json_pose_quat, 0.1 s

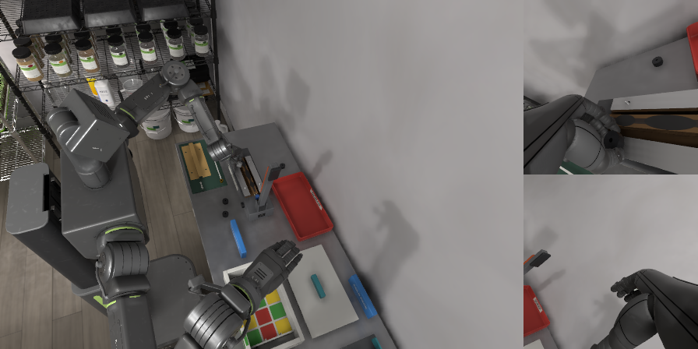R 381 -370 1343, 44 23 -87, 76 41 50, 81, tips 13 -10 103, 18 89 104, 3 90 105, -11 90 102, -24 88 86. L 489 207 935, 0 -2 -100, -73 -69 1, 16, tips 11 -26 104, 20 -55 105, 4 -55 105, -9 -35 47, -18 -35 43. Base. Camera 232 -575 1978, 26 54 -80, 93 -35 7
{"right": {"position": [0.381, -0.370, 1.343], "rotation": [0.134, 0.497, 0.828, 0.222], "gripper": 0.081, "thumb": [0.013, -0.010, 0.103], "index": [0.018, 0.089, 0.104], "middle": [0.003, 0.090, 0.105], "ring": [-0.011, 0.090, 0.102], "little": [-0.024, 0.088, 0.086]}, "left": {"position": [0.489, 0.207, 0.935], "rotation": [0.007, 0.918, -0.396, 0.003], "gripper": 0.016, "thumb": [0.011, -0.026, 0.104], "index": [0.020, -0.055, 0.105], "middle": [0.004, -0.055, 0.105], "ring": [-0.009, -0.035, 0.047], "little": [-0.018, -0.035, 0.043]}, "base": [0.000, 0.000, 0.000]}

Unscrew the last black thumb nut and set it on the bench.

{"right": {"position": [0.380, -0.371, 1.343]}, "left": {"position": [0.489, 0.208, 0.941], "rotation": [0.002, 0.928, -0.374, -0.003], "gripper": 0.001, "thumb": [0.016, -0.047, 0.096], "index": [0.019, -0.043, 0.102], "middle": [0.004, -0.045, 0.101]}}
